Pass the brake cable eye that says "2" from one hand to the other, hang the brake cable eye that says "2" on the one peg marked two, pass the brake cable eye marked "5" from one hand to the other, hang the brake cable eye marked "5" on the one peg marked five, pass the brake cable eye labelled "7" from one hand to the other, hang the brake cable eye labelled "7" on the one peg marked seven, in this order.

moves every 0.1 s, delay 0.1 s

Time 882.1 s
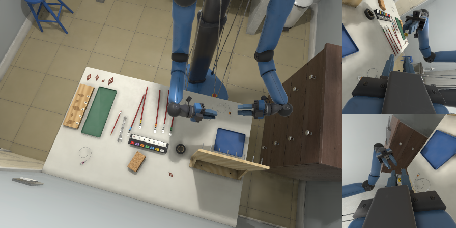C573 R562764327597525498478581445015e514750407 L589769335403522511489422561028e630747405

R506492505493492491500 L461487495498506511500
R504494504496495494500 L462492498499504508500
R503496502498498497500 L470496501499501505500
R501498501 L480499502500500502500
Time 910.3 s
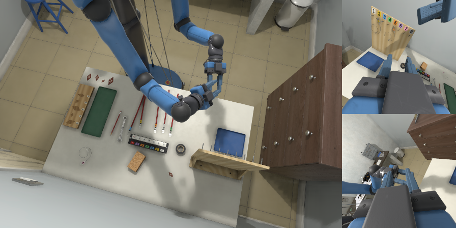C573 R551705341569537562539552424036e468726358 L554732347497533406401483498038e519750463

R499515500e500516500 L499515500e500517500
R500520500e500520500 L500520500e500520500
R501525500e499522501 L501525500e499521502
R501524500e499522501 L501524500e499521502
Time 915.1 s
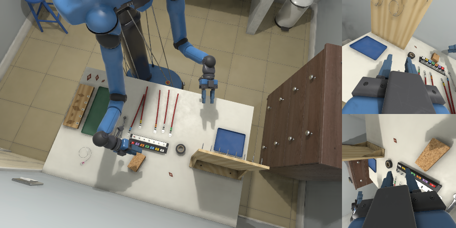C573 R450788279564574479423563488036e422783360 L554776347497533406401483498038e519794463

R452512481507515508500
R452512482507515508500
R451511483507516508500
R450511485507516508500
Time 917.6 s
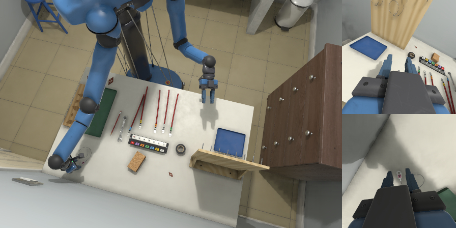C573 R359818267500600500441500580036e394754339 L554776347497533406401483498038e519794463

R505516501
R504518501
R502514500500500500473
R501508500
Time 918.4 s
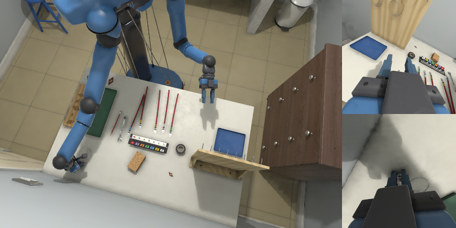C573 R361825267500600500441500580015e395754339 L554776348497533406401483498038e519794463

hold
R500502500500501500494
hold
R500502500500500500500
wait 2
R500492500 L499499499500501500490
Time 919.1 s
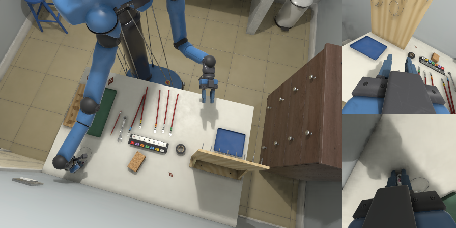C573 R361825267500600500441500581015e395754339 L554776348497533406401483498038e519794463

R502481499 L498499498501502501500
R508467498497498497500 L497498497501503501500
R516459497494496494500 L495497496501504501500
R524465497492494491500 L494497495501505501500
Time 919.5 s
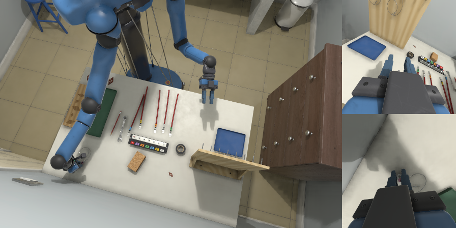C573 R363815267503600497439504579015e396759341 L553776346493534406402482501028e520794461

R530475496491492489500 L492497494502506502500
R533481497490490488500 L491496493502506502500
R534483498490490488500 L491496492502507503500
R535484500490489489500 L491496492502508503500
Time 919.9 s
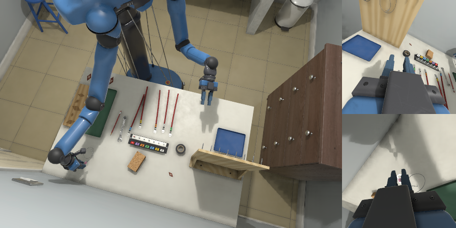C573 R377804265519597484432525569015e399766346 L549774343484536408403479509028e523792456

R536483502489489489500 L491495493502508502500
R536483504489489489500 L490495494502508502500
R536483505490488490500 L490495494503507502500
R536483507490487490500 L490495493503507503500
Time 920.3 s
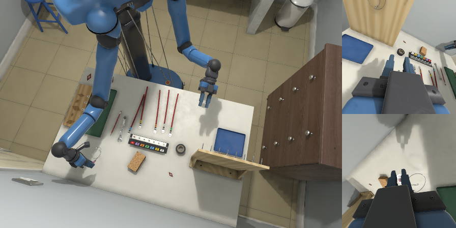C573 R392797266537589473428546551015e402772351 L545772340471538412405475520028e526790450

R537484507490488490500 L491495493502508503500
R537484508490488490500 L491496494502508502500
R537484510490487491500 L491496494502508502500
R537484511490487491500 L490495494502507502500
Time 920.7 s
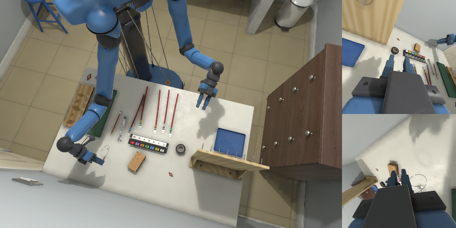C573 R409789269554578469428562529015e406777355 L541770337460540418409471530028e529786444

R537484512490487490500 L490495494502507503500
R537485513491487490500 L490495494502508503500
R537485513491488490500 L491495494502508502500
R537485513491488490500 L491495494502507502500
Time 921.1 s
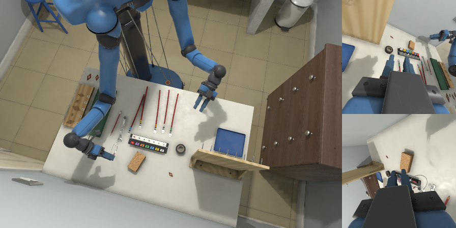C573 R425783274570564470434575505015e410781360 L536768334449541424414467539028e532783439

R536484514491487490500 L491495494503507502500
R535485515491487490500 L491495494503508502500
R535485515491487490500 L491494494502508502500
R535485516492487489500 L491494494502507503500
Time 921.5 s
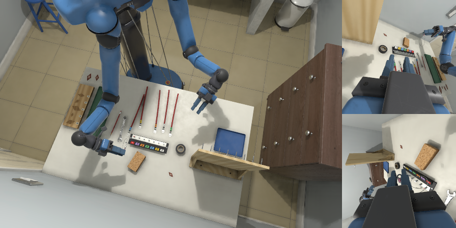C573 R441776280584549477446583482015e414783362 L532766332440542432421462547028e534778433

R535485516492488489500 L491495494502507503500
R534486517492488490500 L491495495502508502500
R533486517492487489500 L492494495502508502500
R533486517492487489500 L492494495503507502500
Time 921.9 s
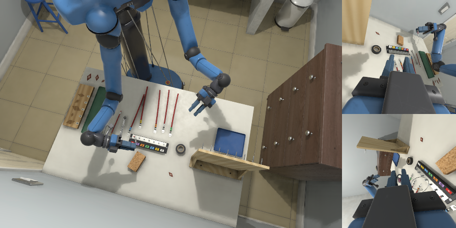C573 R457770287594533489465586463015e419785364 L528764329431542441428458555028e536773427

R532487517492488489500 L491495494503507502500
R532488517492488489500 L491495494502507502500
R532488518492487489500 L491494495502507503500
R532488518492488489500 L491494496503508503500
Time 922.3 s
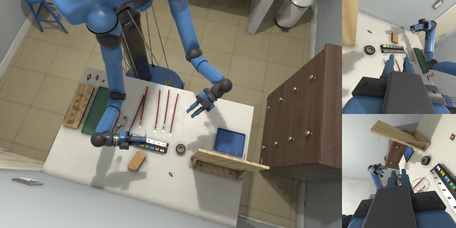C573 R472764295599517504488584447015e423786365 L524762327423541451436453561028e537768421

R532489518492488490500 L491494495502508502500
R531490518492488490500 L491494495502507502500
R531491518491488489500 L491494495502507502500
R531491519491488489500 L490494496502507502500
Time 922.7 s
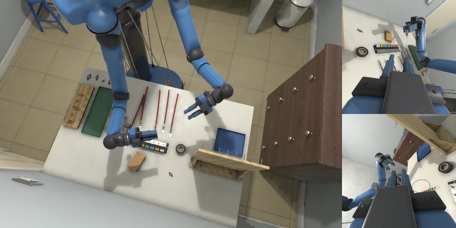C573 R486760303598503521512576437015e429786365 L520759324417540462445448566028e538760415

R530492520491488490500 L488495496502507503500
R530493520491489490500 L486497495502506502500
R528494520491490490500 L484499495502505501500
R522496516493492492500 L485502496501503501500
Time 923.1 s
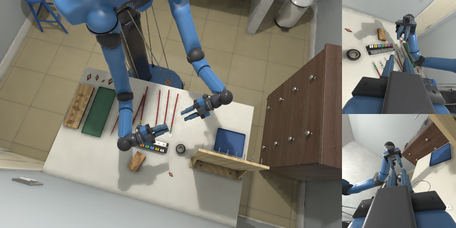C573 R500756311592492539535563431015e435785364 L514758322412538472454445569028e536755410

R514497511496495495500 L487503497
R507498506498497498500 L490503498
L494502498500500500500
L497500499
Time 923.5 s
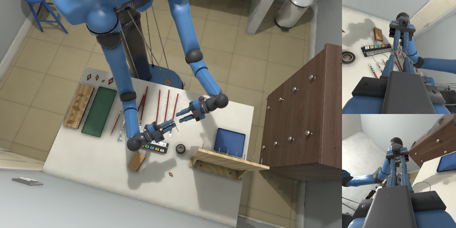C573 R506755315588488546544556430015e438785363 L509759321411537474456444570028e534755409

hold
hold
hold
L494504500500500501500
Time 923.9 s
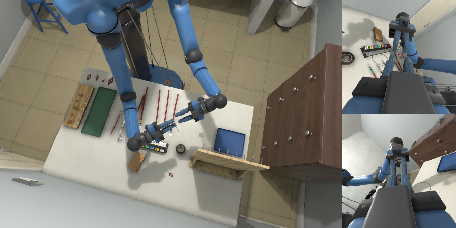C573 R505755315588488546544557430015e438785363 L509759321411537474456444570028e534755409

L488509498501499502500
L485509497501499502500
L486506497500500501481
L492503498
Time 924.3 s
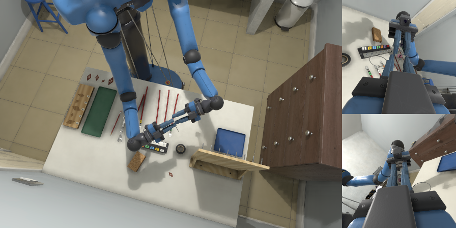C573 R505755315588488546544557430015e438785363 L503762320410535474457442569028e531757410

hold
hold
hold
hold
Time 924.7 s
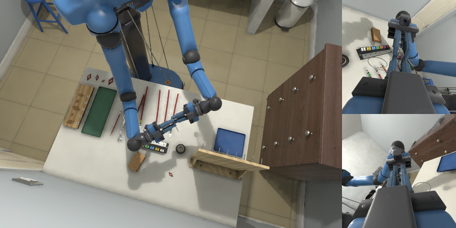C573 R505755315588488546544557430015e438785363 L503763319410536474457442569014e531757410

L500499500500500500494
hold
hold
hold
R500500501500500500521
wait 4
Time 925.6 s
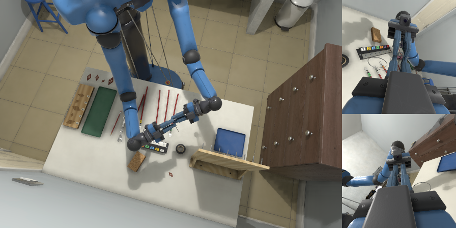C573 R505755315588488546544557430026e438785363 L503762319410535474457442569014e531757409

hold
R499499499
R495498496
R491497492 L502500501500499500500
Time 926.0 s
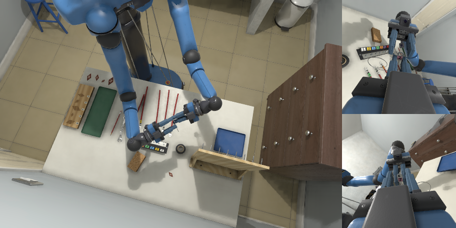C573 R505755314588488546544557430036e437784363 L503762319410535474457442569014e531757409

R485497489 L509499502500498499500
R481498487 L518497502499496498500
R484499489 L528494496497491496500
R488500492 L534492491495486494500
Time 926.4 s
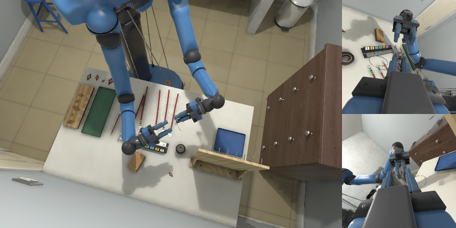C573 R497754309588488546544557430036e435782359 L510761319414538466450445567014e534759412

R494500497 L537492491495484492500
L539492493495484492500
L540491494495484492500
R500499500 L538491493495483492500
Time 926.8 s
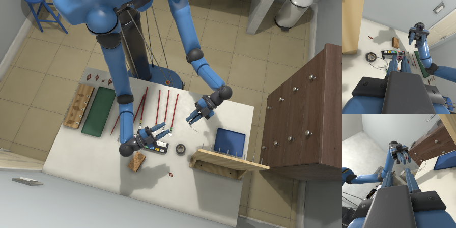C573 R496754308588488546544557430036e434782358 L527758315430544444429458556014e538762416

L537491489495483492500
L535490485494484493500
L533489478494483493500
L530489470494483493500
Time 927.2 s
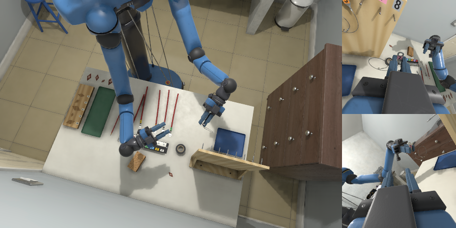C573 R496754308588488546544557430036e434782358 L543753308452545424412470538014e539762417

L521490459494486494500
L511493453495489495500
L503497459497493496500
L497500472498497498500
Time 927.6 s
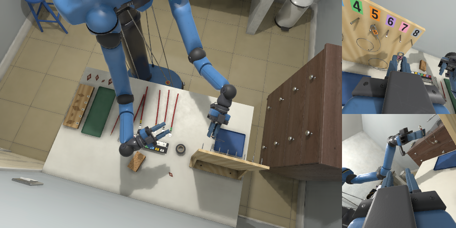C573 R496754308588488546544557430036e434782358 L549751290468542415405479525014e538752409

L496500486
hold
hold
L500500501
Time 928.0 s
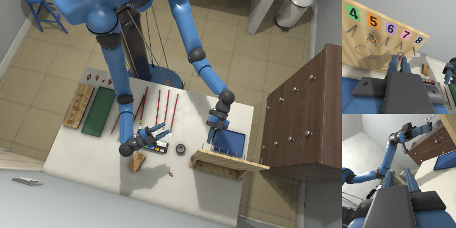C573 R496754308588488546544557430036e434782358 L549751286469541414405480525014e538750407

hold
hold
hold
hold
L498500496498499500500
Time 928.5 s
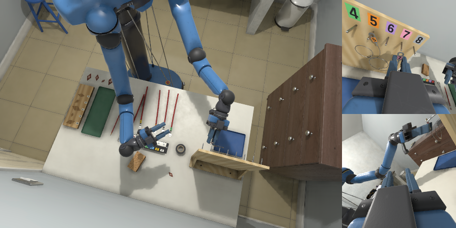C573 R496754308588488546544557430036e434782358 L549751286469541414405480525014e538750407

L497500492496499501500
L496501490
L496501490
L497500493
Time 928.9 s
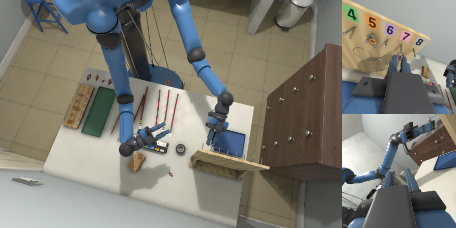C573 R496754308588488546544557430036e434782358 L547751283469538413405480525014e537748406

L499499498
hold
hold
hold
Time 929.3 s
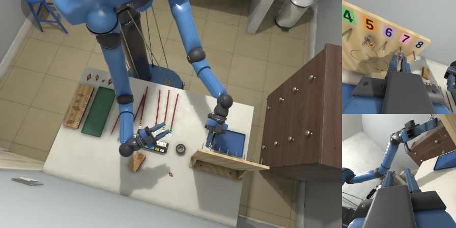C573 R496754308588488546544557430036e434782358 L547751281469538413405480525014e537747405

hold
L499500496
L498500493
L498501493
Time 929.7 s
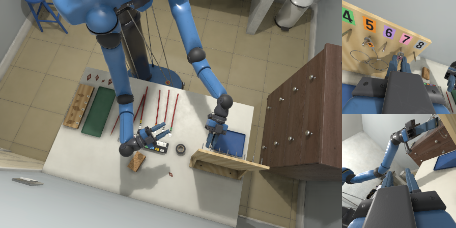C573 R496754308588488546544557430036e434782358 L547751280469538413405480525014e537745404

L499501495500499500524
L500500497
hold
hold
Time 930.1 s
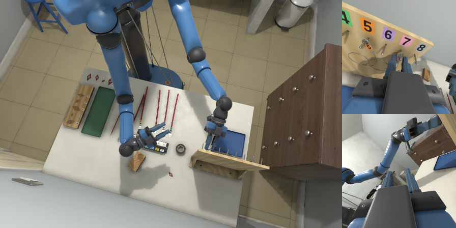C573 R496754308588488546544557430036e434782358 L546752278470538412405480524033e536743403

hold
hold
R500500500500500500540 L500500502
R500500500500500500540 L501501508
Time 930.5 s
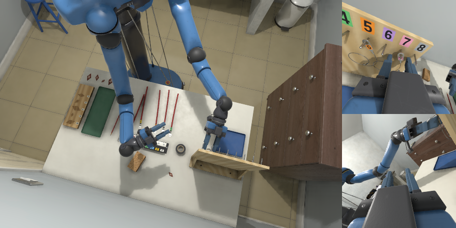C573 R496754308588488546544557430036e434782358 L546752278470538412405480524038e536744404

R500499500500500500540 L504502517500500500540
R500499501500500500540 L508503528500500500540
R500499501500500500537 L510503537500501500540
L510502542500501500540
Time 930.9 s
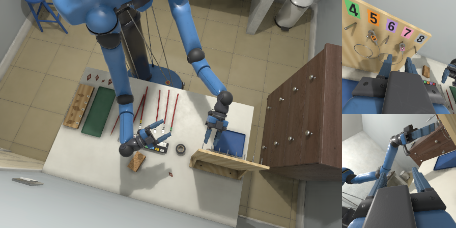C573 R496754308588488546544557430086e434782358 L549753290470538413405480524038e537756411

L509500541500500500540
L507500532500500500540
L505500521500501500530
L503500510
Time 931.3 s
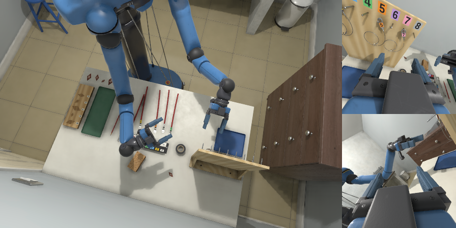C573 R496754308588488546544557430094e434782358 L553753304470538413405480524090e538766420

hold
hold
L499499500
hold
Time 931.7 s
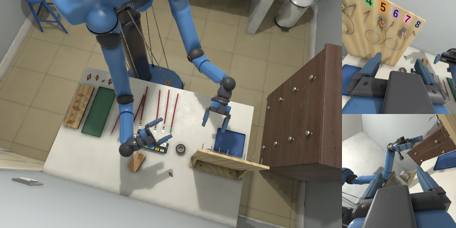C573 R496754308588488546544557430094e434782358 L553753305470538413405480525094e539766420

hold
hold
hold
hold
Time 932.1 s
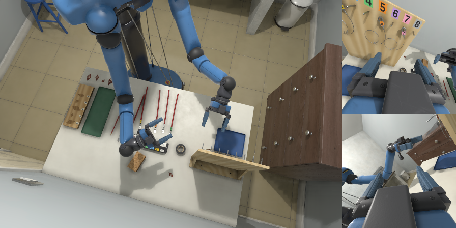C573 R496754308588488546544557430094e434782358 L553753305469538413405480525094e539766420

hold
hold
hold
hold
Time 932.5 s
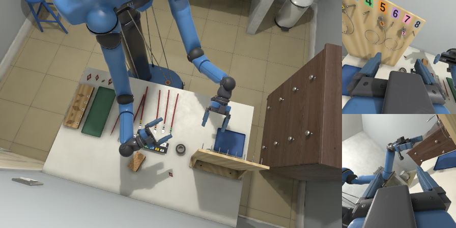C573 R496754308588488546544557430094e434782358 L553753305469538413405480525094e539766420

done
